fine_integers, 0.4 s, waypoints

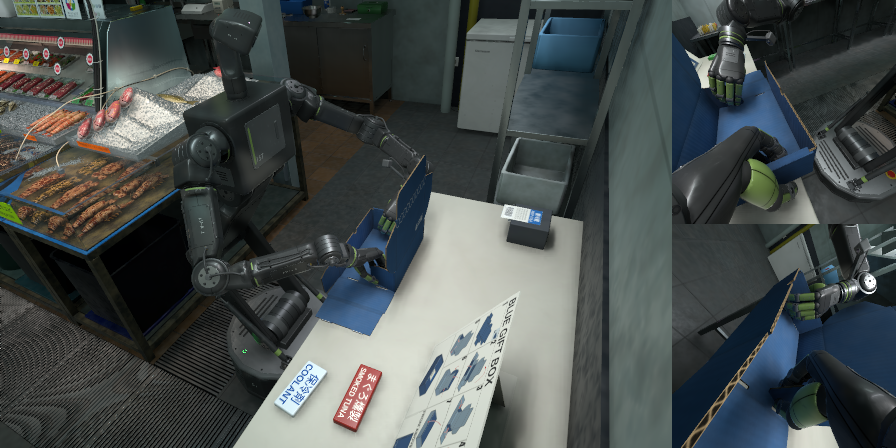R 490 -93 19, 45 5 -89, 7 99 9, 0, tips 13 37 123, 20 51 125, 5 51 124, -13 50 121, -28 49 109. L 411 144 28, -39 11 -92, -1 99 12, 23, tips 14 -27 125, 21 -64 125, 4 -66 123, -12 -66 121, -28 -72 109. Base. Camera 849 -871 870, -42 68 -60, 88 48 -7
48994,-9272,1937,1211,26711,968,0,1330,3744,12324,2031,5057,12530,457,5077,12421,-1268,4951,12149,-2843,4940,10948,41136,14377,2790,533,-27412,-1664,2335,1379,-2652,12465,2083,-6399,12488,443,-6576,12337,-1241,-6602,12107,-2775,-7240,10914,0,0,0

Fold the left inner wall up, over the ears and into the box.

48850,-9406,816,1189,26826,859,0,1695,5122,11862,2052,4186,12219,389,4896,12270,-1176,4751,12011,-2808,4879,10925,41163,14467,2563,358,-27724,-2486,1378,1497,-3436,12473,2072,-6515,12530,444,-6159,12548,-1243,-6492,12163,-2795,-6148,10920,-1,-36,-3
